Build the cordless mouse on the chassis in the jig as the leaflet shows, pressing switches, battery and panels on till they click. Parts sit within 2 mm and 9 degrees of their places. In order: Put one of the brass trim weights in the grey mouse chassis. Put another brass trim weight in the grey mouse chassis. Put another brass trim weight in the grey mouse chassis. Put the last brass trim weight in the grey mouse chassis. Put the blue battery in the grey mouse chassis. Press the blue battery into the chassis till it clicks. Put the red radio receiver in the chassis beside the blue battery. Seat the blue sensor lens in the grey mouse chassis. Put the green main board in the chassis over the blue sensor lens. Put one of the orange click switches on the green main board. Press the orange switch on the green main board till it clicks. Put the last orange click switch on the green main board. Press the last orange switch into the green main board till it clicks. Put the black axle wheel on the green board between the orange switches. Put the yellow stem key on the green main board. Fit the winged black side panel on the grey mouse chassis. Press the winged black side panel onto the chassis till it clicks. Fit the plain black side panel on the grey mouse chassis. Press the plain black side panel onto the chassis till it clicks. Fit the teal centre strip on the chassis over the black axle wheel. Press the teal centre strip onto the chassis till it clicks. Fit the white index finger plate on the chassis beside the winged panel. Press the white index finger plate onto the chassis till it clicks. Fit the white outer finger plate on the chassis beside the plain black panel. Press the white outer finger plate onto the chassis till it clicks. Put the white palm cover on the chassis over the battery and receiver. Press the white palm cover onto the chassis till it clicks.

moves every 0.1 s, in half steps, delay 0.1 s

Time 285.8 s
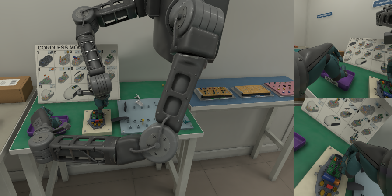C530 R453638459501600501481500598000t518538607i519553608m507543574r490540566e432546505 L413624424507553584576552461005t517467606i518439608m507457574r490460566e513595363

R502516501t500504500
R500518500t500504500
R502500501500500500500t500502499i500498500
Rt501507496i501493497m500500497r500500498
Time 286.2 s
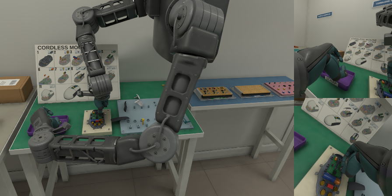C530 R453639459501600501481499598000t517540606i519551606m507543574r490540566e433547505 L413624424507553584576552461005t517467606i518439608m507457574r490460566e513595363

Rt502512492i502489493r500500497
Rt502513492i503487492m500500497
Rt502513492m500500497r500500497
Rm500500497r500500497
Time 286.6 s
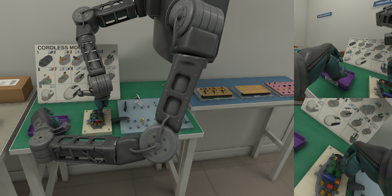C530 R453639459501600501481500598000t518541606i520551607m507543572r490540563e433547505 L413624424507553584576552461005t517467606i518439608m507457574r490460566e513595363

R500500500
R500488500t502510494i502492494r500500499
R500474500t500501497i500502498m499500502r500500503
R500462500t500493500i499510500m499500505r500500505
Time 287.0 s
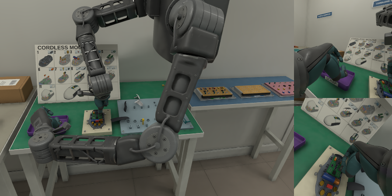C530 R453638459501600501481500598000t517540606i519550607m507544569r490540561e432546505 L413624424507553584576552461005t517467606i518439608m507457574r490460566e513595363

R500462500t500491501i499511501
R500474500i499509502m500500502
Rt500496501m500500501
R500498500t500499500m500500501
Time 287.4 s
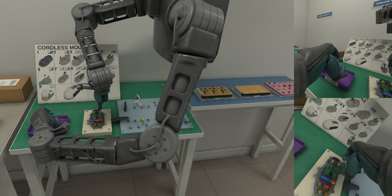C530 R453631459501600501481500598004t517533606i518561607m506543573r490540565e431543507 L413624424507553584576552461005t517467606i518439608m507457574r490460566e513595363

hold
Rt500501500
B498500500
B490500500
B477500500
B463501500
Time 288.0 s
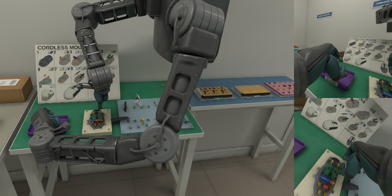C530 R453631459500600501481499598005t517533606i518562608m506543574r490540566e432543507 L414624424506553584576552461005t517467606i518439608m507457574r490460566e514595363

B450501500
B441501500
B435500500
B433501500
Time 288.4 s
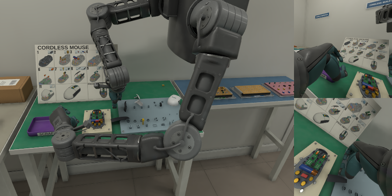C530 R472631463501600501481500598005t517533606i518562608m506543574r490540566e450543510 L432624427507553584576552461005t517467606i518439608m507457574r490460566e532595366

B434501500
B439501500
B446500500
B456500500
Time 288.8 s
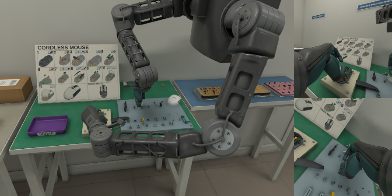C530 R499631468501600501481500598005t517533606i518562608m506543574r490540566e476543515 L459624432507553584576552461005t517467606i518439608m507457574r490460566e558595371

B468501500
B483501500
hold
hold
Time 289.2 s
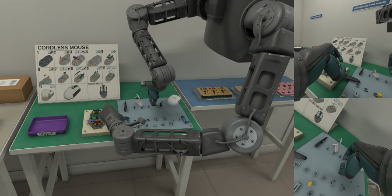C530 R513631470501600501481500598005t517533606i518562608m506543574r490540566e490543518 L474624435507553584576552461005t517467606i518439608m507457574r490460566e572595374

hold
hold
hold
hold
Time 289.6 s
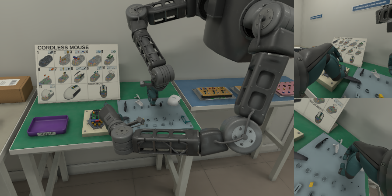C530 R512631470501600501481500598005t517533606i518562608m506543574r490540566e490543518 L472624435507553584576552461005t517467606i518439608m507457574r490460566e572595374

hold
hold
hold
Lt500501501i499499502
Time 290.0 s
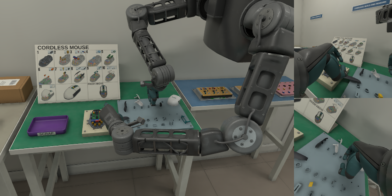C530 R512631470501600501481499598005t517533606i518562608m506543574r490540566e490543518 L472624435507553584576552461005t517467606i518439608m507457574r490460566e572595374

Lt501507508i498490511
Lt501523517i497474517
Lt500536517i497464514
Lt499533510i499469505
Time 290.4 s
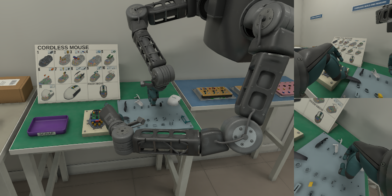C530 R512631470501600501481499598005t517533606i518562608m506543574r490540566e490543518 L472624435507553584576552461011t518471611i516433615m507457574r490460566e572595374

Lt497524500i501481498
hold
Lt498506498
hold
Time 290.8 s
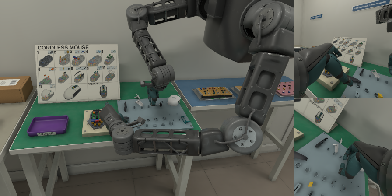C530 R512631470501600501481499598005t517533606i518562608m506543574r490540566e490543518 L472624435507553584576552461067t516510624i515399625m507457574r490460566e572595374

hold
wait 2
R508490501 L507488498t500487501i500506500
R516478503 L512476495499502504500t500482501i500511500
R524466503 L520472496497512522500t500484501
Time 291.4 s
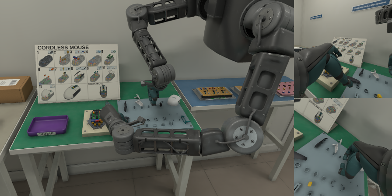C530 R513630470501600501481499598005t517533606i518562608m506543574r490540566e490543518 L473622435507553584576552461062t515506624i515402626m507457574r490460566e572595373

R528462505 L524474503494524540500t500487500i500511499
R529458507 L532478519492530552500t500487500i500512500
R530458505 L539482529491534554500t500487500i500513500
R530458505 L549488539490534551500t500488500i500513500
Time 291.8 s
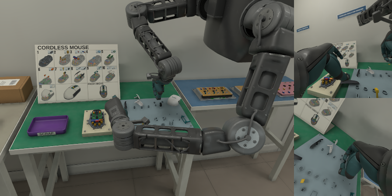C530 R518622471500600500481500598005t517533606i518562608m506543574r490540566e489540519 L478618437504559580551568448036t515488624i515417625m507457574r490460566e573595373

R530460505 L553490546490536551500t500491500i500512500
R530458505e497470491 L558494556488536551500t500492500i500511500
R530458505e495452484 L562498564489538549500t500492500i500510500
R530458503e497458482 L565502567489540547500t500492500i499504500e497500503
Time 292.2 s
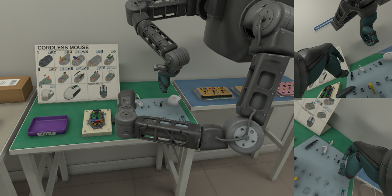C530 R524613472500600500481500598005t517533606i518562608m506543574r490540566e489536518 L489616447500567575510574434017t515477624i515432625m507457574r490460566e573595375

R530460503 L566506569487540546500t500497500i500503500
R530458505 L566508571487540546500t500497500
R530460505e499468489 L567512574487542546500t500498499i500504499
R530458505e500452479 L565516573486544544500t500498500i500501500
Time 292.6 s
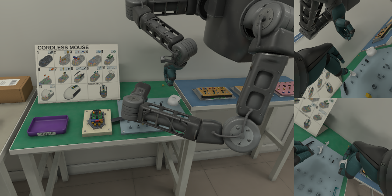C530 R530605473500600500481500598005t517533606i518562608m506543574r490540566e489530516 L502618461498573569468564431010t515471624i515436625m507457574r490460566e573596376

R529458503e504460480 L562520570484544543500t500497499i500504499m500500499r500500499
R530458503e501472490 L557524564485544541500t500496499i500504499m500500497r500500497
R529462507 L554526561485544541500t500499500i500501500m499500500r499500500
R523468505 L548530555485546539500t500497500i500503500m500500499r500500499
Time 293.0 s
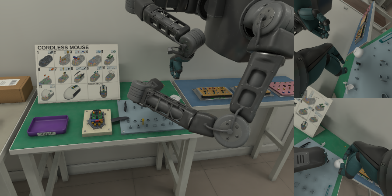C530 R536596474500600500481500598005t517533606i518562608m506543574r490540566e489522513 L515622474495579561431542441004t515468623i516440624m507457572r490460564e568596380

R518476504 L541534549483548539500t500501501i500499501m500500502r500500502
R508486501 L532540539482548536500t500502501i500497501
L524540531483546534500
R500500500 L515534519485538529500
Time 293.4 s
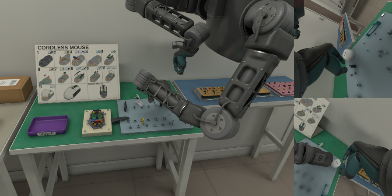C530 R539592475500600501481499598005t517533606i518562608m506543574r490540566e489520512 L522630484492584554407514465006t515468624i516438625m507457574r490460566e561595386

L508526509489528522500
L502514501494516511500t500501500
hold
L500500500
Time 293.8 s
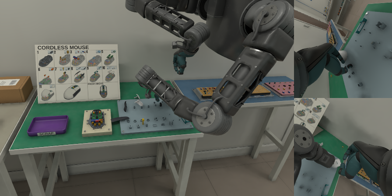C530 R539592475500600501481499598005t517533606i518562608m506543574r490540566e489520512 L524635485490586550402500481008t515470624i516437626m507457574r490460566e555594390

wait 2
L500510500500502500500
L499520502
L499526502499504502500
L499524502499504502500
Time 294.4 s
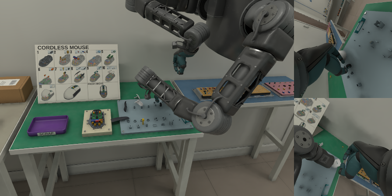C530 R539592475500600501481499598005t517533606i518562608m506543574r490540566e489520512 L524636486491586550402500482008t515470624i516437626m507457574r490460566e555594390

L500516500
hold
hold
L500500500
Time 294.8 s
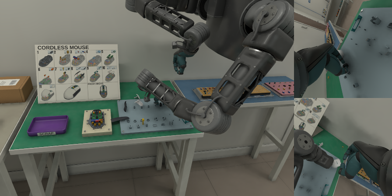C530 R539592475500600501481499598005t517533606i518562608m506543574r490540566e489520512 L524640486491586550401499484008t515470624i516437626m507457574r490460566e555594391

hold
Lt500495500i500506500
hold
Lt500495500i500506500
Lt500495500i501507500
Lt500499500i500502500
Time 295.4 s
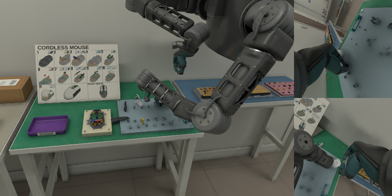C530 R539592475500600501481499598005t517533606i518562608m506543574r490540566e489520512 L524640486491586550401499484001t515466625i516442626m507457574r490460566e555594391

Lt501496499i501506498m500500499r500500499
Lt501496498m500500497r500500497
Lt501493498i501507498
Lm500500497r500500497
